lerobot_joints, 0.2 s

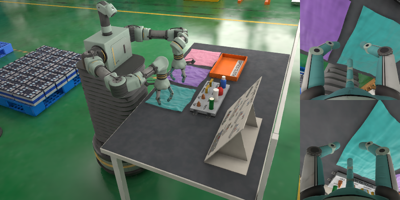R joints 87 31 -83 104 -135 123 118, 485 -143 56, 0 -7 -100, -3 100 -7, 54, tips 0 -37 146, 29 17 146, -29 17 146. L joints 87 22 -78 98 -141 132 -7, 494 88 82, 1 6 -100, 83 -56 -3, 58, tips 0 37 147, 32 -18 147, -32 -19 147. Torso joints 255. Base. Camera 1138 -1270 990, -45 68 -58, 86 49 -9
{"right_j1.pos": 87.4, "right_j2.pos": 31.4, "right_j3.pos": -83.4, "right_j4.pos": 104.0, "right_j5.pos": -135.1, "right_j6.pos": 123.1, "right_j7.pos": 117.6, "right_grip.pos": 38, "right_thumb_x.pos": 0.0, "right_thumb_y.pos": -36.8, "right_thumb_z.pos": 146.1, "right_index_x.pos": 29.2, "right_index_y.pos": 17.0, "right_index_z.pos": 146.2, "right_middle_x.pos": -29.2, "right_middle_y.pos": 16.9, "right_middle_z.pos": 146.2, "left_j1.pos": 87.0, "left_j2.pos": 22.4, "left_j3.pos": -78.0, "left_j4.pos": 98.1, "left_j5.pos": -141.1, "left_j6.pos": 131.9, "left_j7.pos": -7.1, "left_grip.pos": 41, "left_thumb_x.pos": 0.0, "left_thumb_y.pos": 36.9, "left_thumb_z.pos": 146.9, "left_index_x.pos": 31.8, "left_index_y.pos": -18.5, "left_index_z.pos": 146.5, "left_middle_x.pos": -31.9, "left_middle_y.pos": -18.5, "left_middle_z.pos": 146.7, "t1.pos": 255.0, "forward.pos": 0.0, "left.pos": 0.0, "turn_left.pos": 0.0}

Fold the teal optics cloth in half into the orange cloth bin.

{"right_j1.pos": 85.4, "right_j2.pos": 31.2, "right_j3.pos": -83.8, "right_j4.pos": 103.5, "right_j5.pos": -136.2, "right_j6.pos": 121.5, "right_j7.pos": 118.2, "right_grip.pos": 41, "right_thumb_x.pos": 0.0, "right_thumb_y.pos": -36.1, "right_thumb_z.pos": 145.9, "right_index_x.pos": 32.3, "right_index_y.pos": 18.4, "right_index_z.pos": 146.6, "right_middle_x.pos": -32.3, "right_middle_y.pos": 18.4, "right_middle_z.pos": 146.6, "left_j1.pos": 84.2, "left_j2.pos": 23.7, "left_j3.pos": -79.0, "left_j4.pos": 101.0, "left_j5.pos": -141.5, "left_j6.pos": 130.0, "left_j7.pos": 0.9, "left_grip.pos": 41, "left_thumb_x.pos": 0.0, "left_thumb_y.pos": 37.0, "left_thumb_z.pos": 146.9, "left_index_x.pos": 31.9, "left_index_y.pos": -18.6, "left_index_z.pos": 146.4, "left_middle_x.pos": -32.0, "left_middle_y.pos": -18.7, "left_middle_z.pos": 146.7, "t1.pos": 252.8, "forward.pos": 0.0, "left.pos": -0.1, "turn_left.pos": 0.0}
